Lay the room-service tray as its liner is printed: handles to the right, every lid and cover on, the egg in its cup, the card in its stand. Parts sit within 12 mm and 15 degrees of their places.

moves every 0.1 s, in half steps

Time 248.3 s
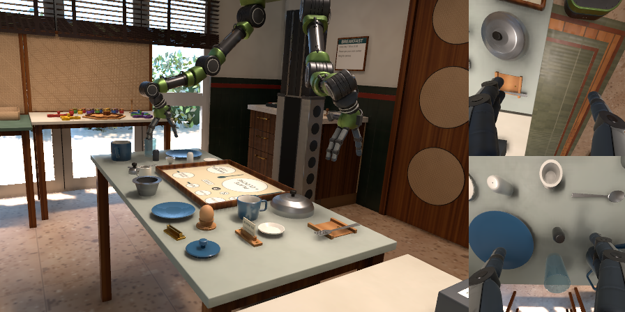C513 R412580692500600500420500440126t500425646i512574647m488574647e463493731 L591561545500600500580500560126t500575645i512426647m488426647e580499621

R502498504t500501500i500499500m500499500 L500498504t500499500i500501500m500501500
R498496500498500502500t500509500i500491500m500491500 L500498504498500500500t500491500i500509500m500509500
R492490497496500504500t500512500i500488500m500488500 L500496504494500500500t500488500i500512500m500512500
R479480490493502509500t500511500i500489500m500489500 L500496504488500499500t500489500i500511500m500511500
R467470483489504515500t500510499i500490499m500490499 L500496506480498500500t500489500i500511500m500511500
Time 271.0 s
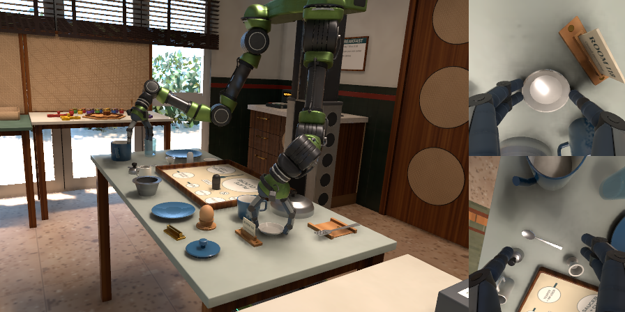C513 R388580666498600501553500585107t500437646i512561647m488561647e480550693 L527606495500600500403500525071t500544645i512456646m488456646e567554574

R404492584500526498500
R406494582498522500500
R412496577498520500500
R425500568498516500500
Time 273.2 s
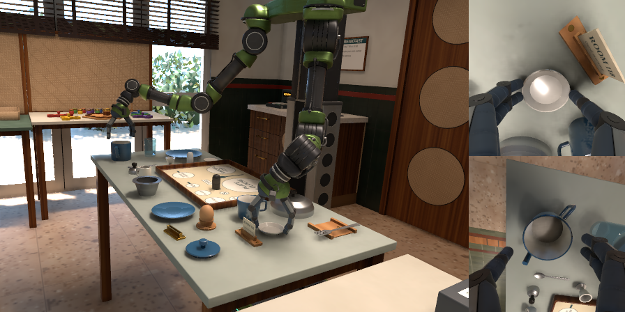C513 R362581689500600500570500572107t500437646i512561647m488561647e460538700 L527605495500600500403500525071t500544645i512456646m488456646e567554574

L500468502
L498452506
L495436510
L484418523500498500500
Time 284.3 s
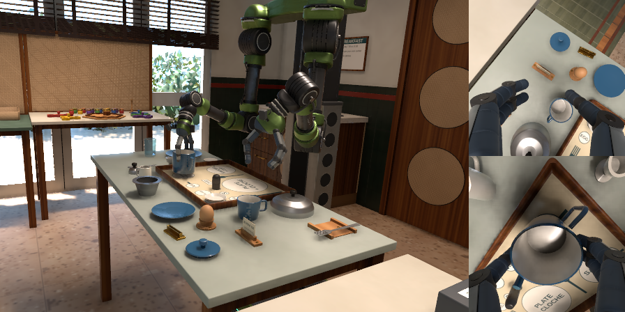C513 R447588626500600500526500597087t500447645i512551647m488552647e515558695 L517560501479590463413500550056t500537645i512464646m488464646e567556582

R502522504
R502522504
R500518504
R500510502
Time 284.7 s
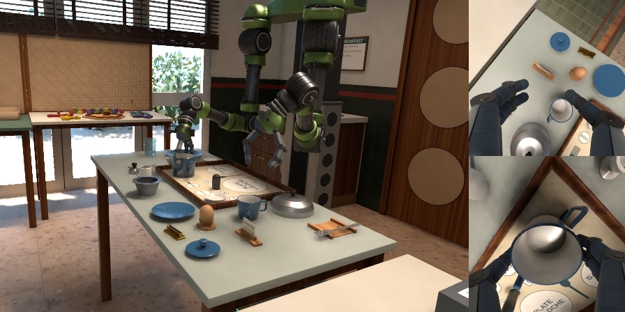C513 R447592626500600500526500597087t500447645i512551647m488552647e516559696 L517560501479590463413500550056t500537645i512464646m488464646e567556582

R502508502t500512500i500491500m500491500
Rt500504500i500497500m500497500
Rt500499500i500501500m500501500
Rt500498500i500502500m500502500
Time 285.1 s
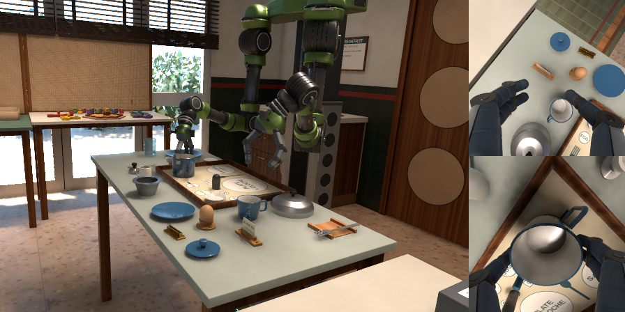C513 R447593626500600500526500597090t500445645i512552647m488553647e516558696 L517560501479590463413500550056t500537645i512464646m488464646e567556582

Rt500497500i500504500m500504500
Rt500496500i500505500m500505500
Rt500495500i500505500m500505500
R500498502t500497500i500504500
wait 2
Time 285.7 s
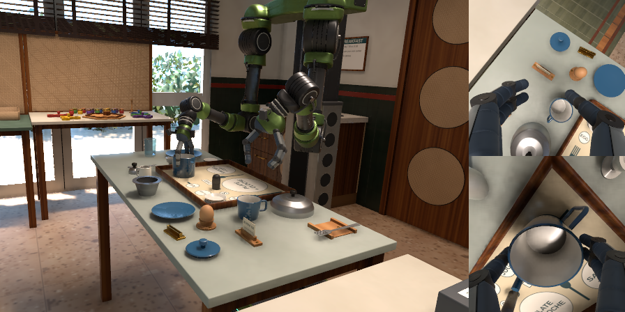C513 R447593626500600500526500597101t500440645i512559647m488558647e516559696 L517560501479590463413500550056t500537645i512464646m488464646e567556582

hold
hold
R502490502
R502480502
R500460502
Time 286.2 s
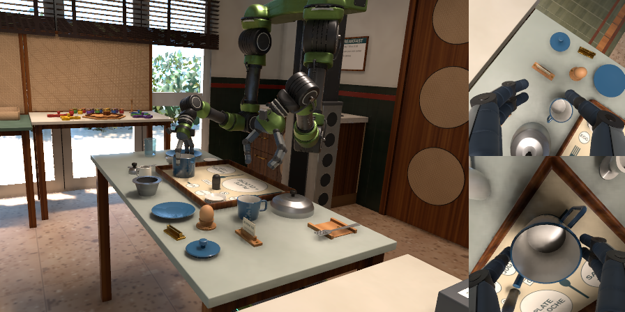C513 R447592626500600500526500597101t500440645i512559647m488558647e516559696 L517560501479590463413500550056t500537645i512464646m488464646e567556582

R500444504
R495434510
R490434523500498500500t500505500i500496500m500496500
R476444548500496500500t500513500i500488500m500488500
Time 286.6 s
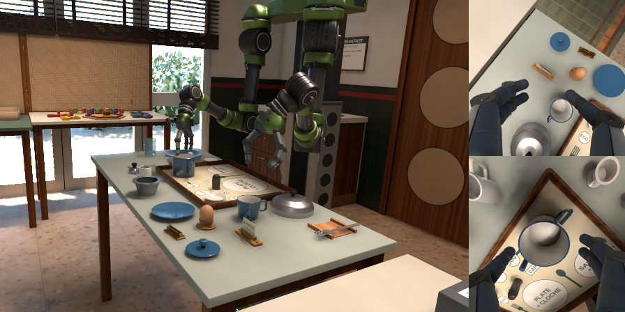C513 R446582628500600500525500597100t500441645i512558647m488558647e514558694 L517560501479590463413500550056t500537645i512464646m488464646e567556582

R462458575500494500500t500513500
R451474596500492500500t500513500i500488500m500488500
R444486607500490500500t500513500i500488500m500488500
R442500611500490500500t500506500i500488500m500489500
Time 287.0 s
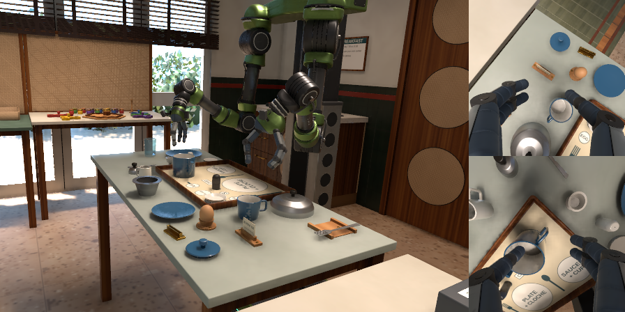C513 R437576645500600500520500598066t500458645i512542647m488542647e511558694 L517560501479590463413500550056t500537645i512464646m488464646e567556582

R442514611502488500500t500504500i500497500m500497500
R450536600502490500500t500503500i500498500m500498500
R458552583502490500500i500498500m500498500
R472562558500494500500t500508499i500493499m500493499
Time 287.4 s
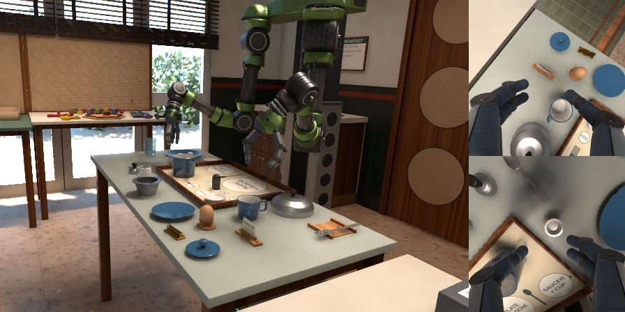C513 R428582662500600500514500599059t500462645i512538647m488538647e509558696 L517560501479590463413500550056t500537645i512464646m488464646e567556582

R483560535t500502500i500498500m500498500
R493548517500498500500t500507499i500495499m500494499
R499532508t500498500i500501500m500501500
hold
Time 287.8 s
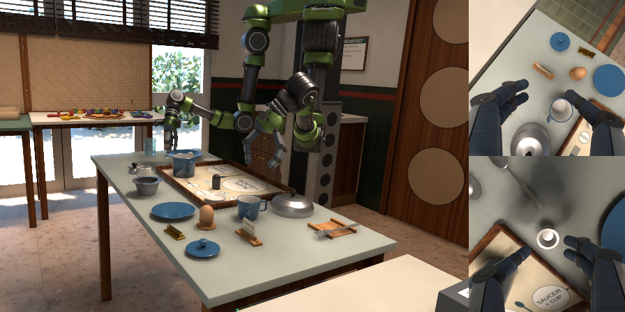C513 R426591665501600500512500599051t500466645i512534646m488534646e510558696 L517560501479590463413500550056t500537645i512464646m488464646e567556582

R502506502t500496501
hold
hold
hold
R500506500500500502500
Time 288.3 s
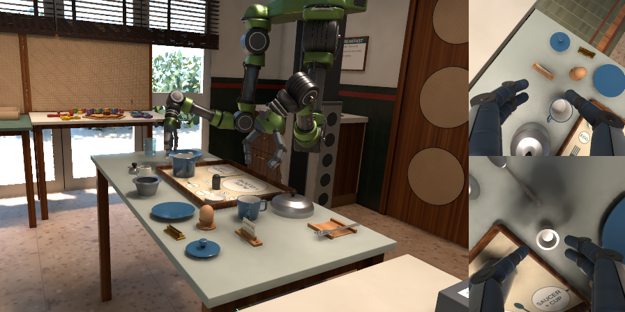C513 R426591665500600500513500599055t500463646i512535646m488535646e510558696 L517560501479590463413500550056t500537645i512464646m488464646e567556582

R500514500
R500526500
R500534502
R500538502
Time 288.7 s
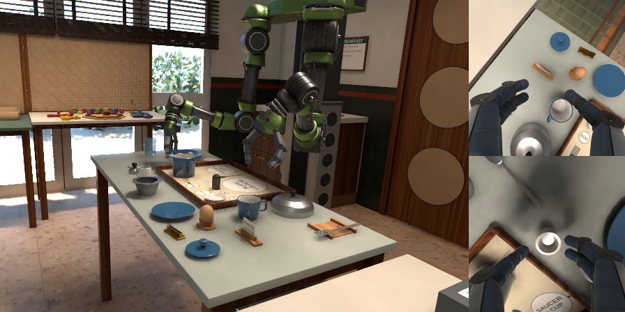C513 R426596665500600500512500599055t500463646i512535646m488535646e511558697 L517560501479590463413500550056t500537645i512464646m488464646e567556582

R500534502
R500524502
R502516502
hold
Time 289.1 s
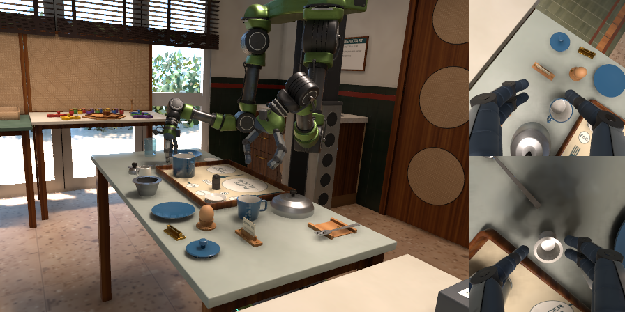C513 R426600665500600500513500599055t500463646i512535646m488535646e512558697 L517560501479590463413500550056t500537645i512464646m488464646e567556582

R502504500
hold
Rt500505500i500496501m500496501
hold
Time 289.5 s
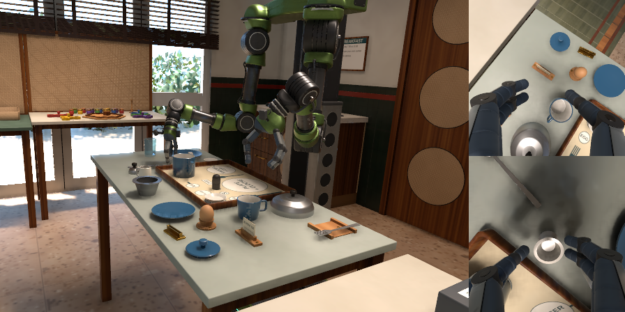C513 R426601665500600500513500599052t500465646i512534647m488534647e512558697 L517560501479590463413500550056t500537645i512464646m488464646e567556582

Rt500505500i500495500m500495500
Rt500505500i500495500m500495500
Rt500505500i500494500m500494500
Rt500505500i500495500m500495500
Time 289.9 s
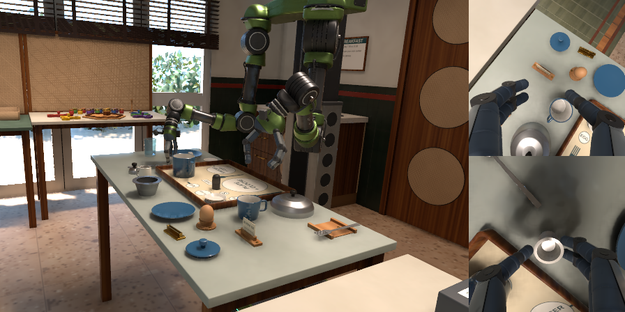C513 R426601665500600500513500599041t500471646i512528647m488528647e512558697 L517560501479590463413500550056t500537645i512464646m488464646e567556582

Rt500506500i500495500m500495500
Rt500506500i500495500m500495500
Rt500501500i500495500m500499500
Rt500503499i500497499m500497499
Rt500506498i500496499m500495499
hold
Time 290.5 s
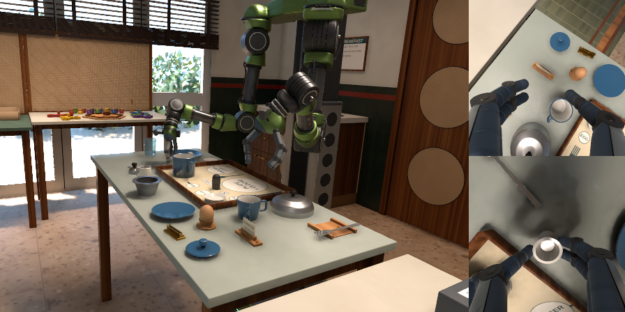C513 R426601665500600500513500599036t500473646i512525647m488526647e512558697 L517560501479590463413500550056t500537645i512464646m488464646e567556582

Rt500507498i500495499m500495499
hold
hold
R502490502
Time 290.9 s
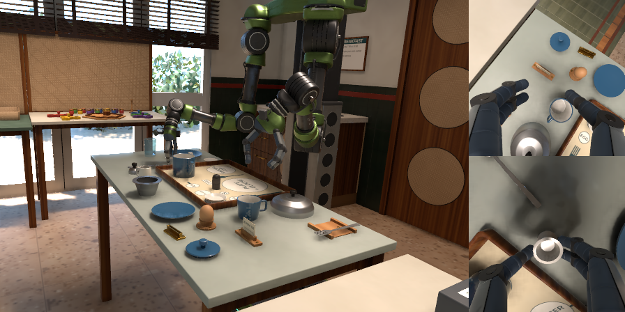C513 R426601665500600500513500599035t500474645i512525647m488526647e512558697 L517560501479590463413500550056t500537645i512464646m488464646e567556582

R502478502500498500500
R504456500500496500500
R506436494500492500500
R515414481500488500500
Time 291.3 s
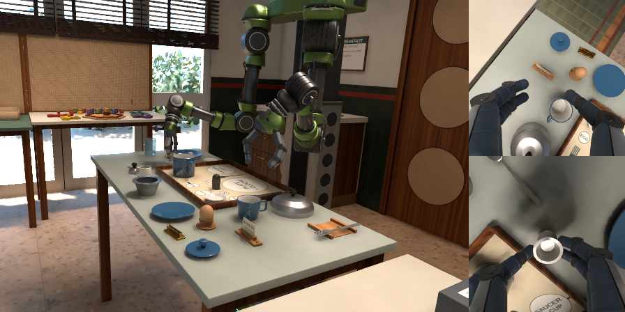C513 R426595664500600500510500599035t500474645i512525647m488526647e511558696 L517560501479590463413500550056t500537645i512464646m488464646e567556582

R524400468500484500500
R536402453500482500500
R547412438500480500500
R556424425500478500500
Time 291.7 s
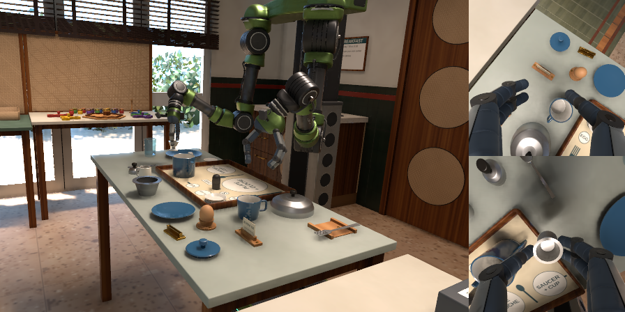C513 R432578656499600500500500600035t500474645i512525647m488526647e508558695 L517560501479590463413500550056t500537645i512464646m488464646e567556582

R564436415500476498500
R569450408500472498500
R573460402498468498500
R574468400498466500500
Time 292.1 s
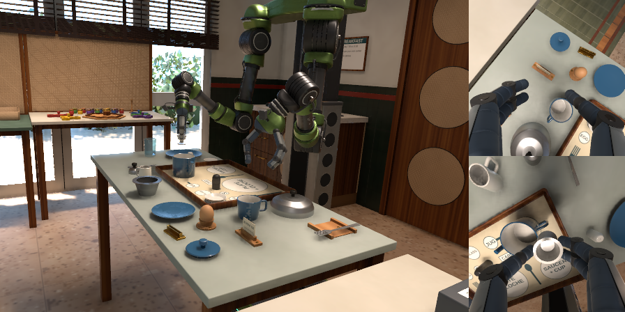C513 R442569643499600501486499599035t500474645i512525647m488526647e506557691 L517560501479590463413500550056t500537645i512464646m488464646e567556582

R574476400498464498500
R576484400500460498500
R576488398500458498500
R576492398498458500500
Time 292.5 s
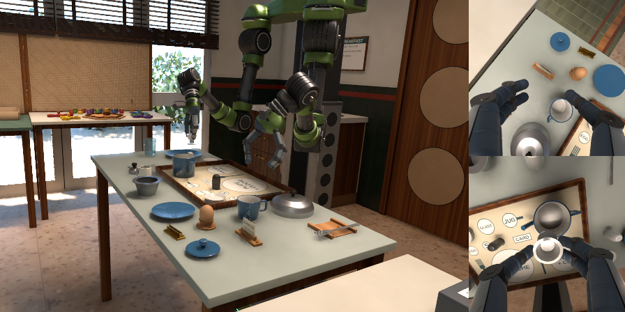C513 R457565622499600501460499592035t500474645i512525647m488526647e504557685 L517560501479590463413500550056t500537645i512464646m488464646e567556582

R574496398498458500500
R576500398498458498500
R576502398498458498500
R576506400498458498500
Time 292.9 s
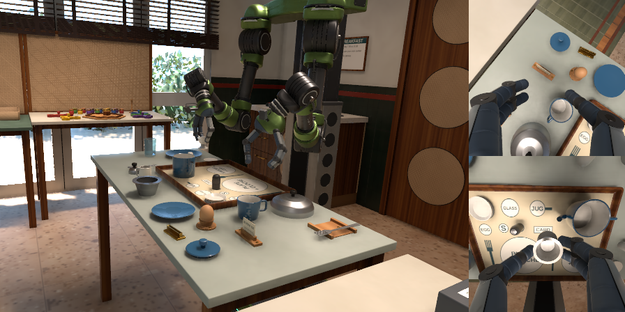C513 R470564603499600500438499579035t500474645i512525647m488526647e503555676 L517560501479590463413500550056t500537645i512464646m488464646e567556582

R574510400498460500500
R574514400498464500500
R574518400498466500500
R573526402500468498500
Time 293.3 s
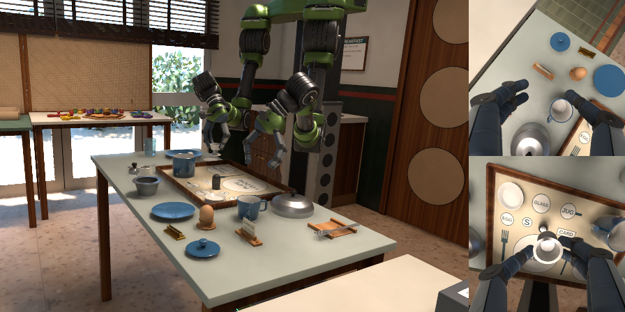C513 R483567585499600500421499562035t500474645i512525647m488526647e503551665 L517560501479590463413500550056t500537645i512464646m488464646e567556582

R571534404498472498500
R567546410498476498500
R564558417498478500500
R555572430498480500500
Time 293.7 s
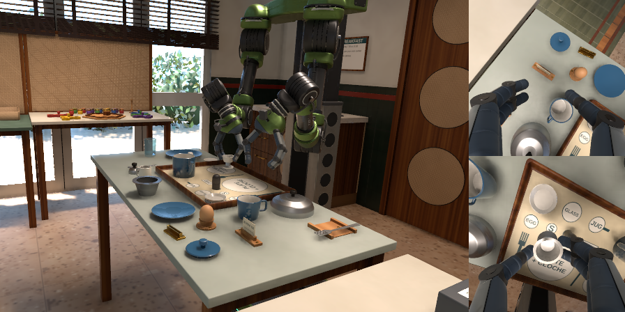C513 R496575568500600501412500548035t500474645i512525647m488526647e505547654 L517560501479590463413500550056t500537645i512464646m488464646e567556582

R544582442498482500500
R529582462498486500500
R516572479498490500500
R506552494498494500500
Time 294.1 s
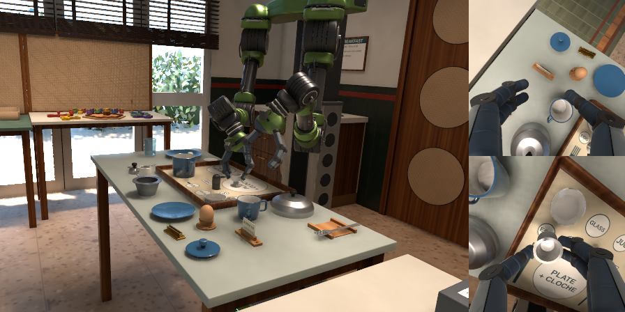C513 R502589559499600501408499539035t500474645i512525647m488526647e507544650 L517560501479590463413500550056t500537645i512464646m488464646e567556582

R502532500498496500500
R500516502
R500506502
hold
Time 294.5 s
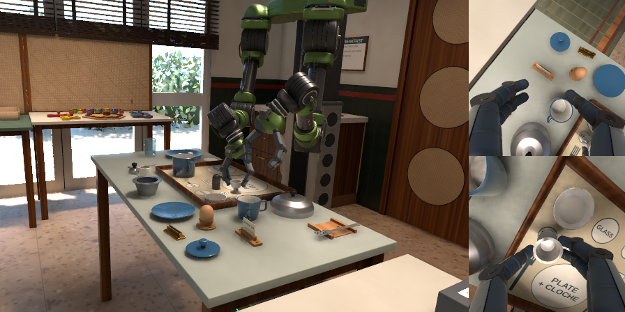C513 R502594559499600500407500538035t500474645i512525647m488526647e507544650 L517560501479590463413500550056t500537645i512464646m488464646e567556582

hold
hold
R500504504
R498510504
R498520504
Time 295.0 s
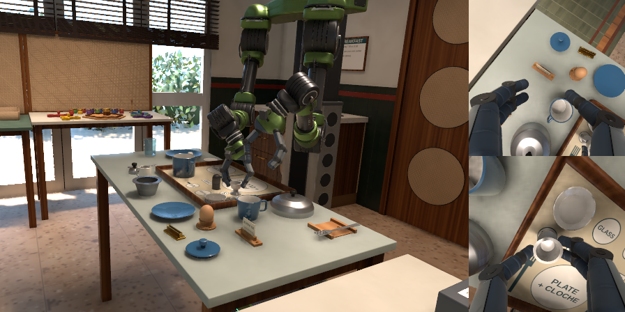C513 R502595559499600500407500538035t500474645i512525647m488526647e507545650 L517560501479590463413500550056t500537645i512464646m488464646e567556582

R498522502498500498500
R500522502
R500518502
R500512502
